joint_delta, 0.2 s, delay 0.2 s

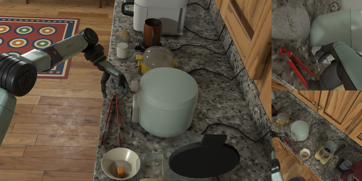R joints 30 46 6 57 -52 91 57, 486 -408 75, -57 0 -82, 0 -100 0, 49, tips 15 15 125, 24 79 125, 6 79 125, -10 40 66, -22 40 59. Camera -448 -451 877, 77 -4 -64, 0 -100 6

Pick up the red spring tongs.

R498509495518499485523494t501507499i499497500m500497500r500500499l501500499
